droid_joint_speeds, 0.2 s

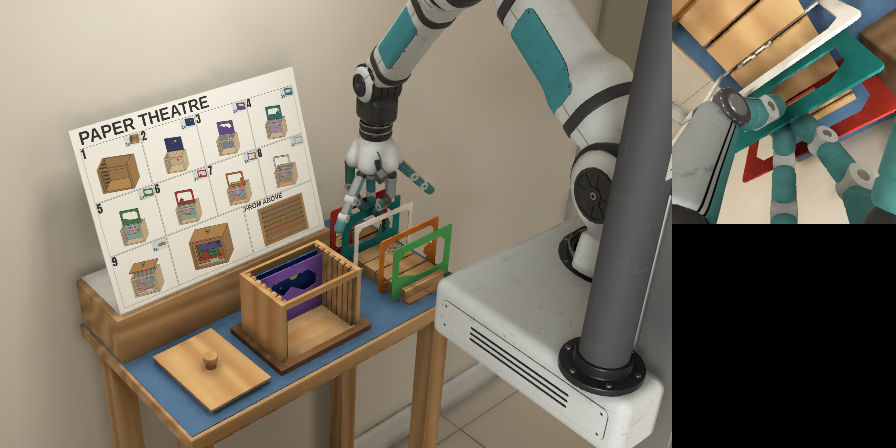R joints 9 49 91 0 40 -11, 639 -89 917, 0 0 -100, 100 4 0, 9, tips 0 -12 147, 113 -37 129, 7 10 147, -7 10 147, -113 -37 129. Torso joints 786. Base. Camera -448 849 1757, 67 -53 -52, -61 -79 1

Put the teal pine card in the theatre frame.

[0.00, 0.00, 0.00, 0.00, 0.00, 0.00, 1.00, 0.000, 0.014, 0.001, 0.000, 0.000, 0.000, -0.011, -0.014, 0.002, 0.008, -0.010, -0.001, 0.000, 0.000, 0.000, 0.000, 0.000, 0.000, 0.00]
